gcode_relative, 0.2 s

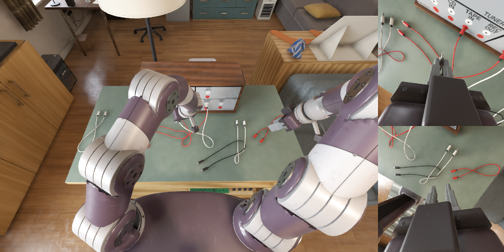R 413 -339 232, 28 25 -93, 64 -77 -1, 24. L 532 49 113, 32 30 -90, 37 -91 -17, 10. Base. Head 0 55. Camera 40 -2 783, 56 0 -83, 0 -100 0

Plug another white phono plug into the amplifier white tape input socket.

T2 G91 G1 X25.4 Y-0.7 Z-4.5 A1.8 B-0.3 C-11.5 S0.0
